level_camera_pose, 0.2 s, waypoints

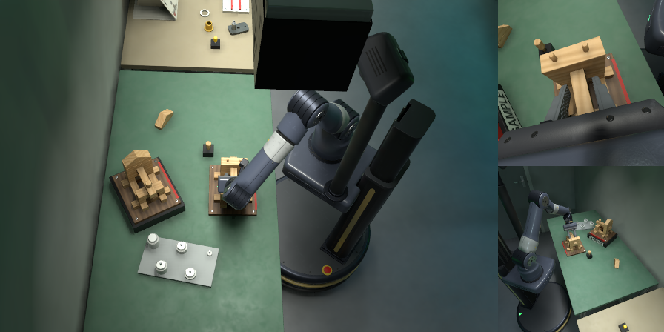R 62 1514 852, -2 72 70, 100 0 2, 39. Base. Camera 1620, 7 86 51, 100 -8 0
R516879463498572570600500502039 B500500500

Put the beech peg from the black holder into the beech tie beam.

R515868464499571571600500502039
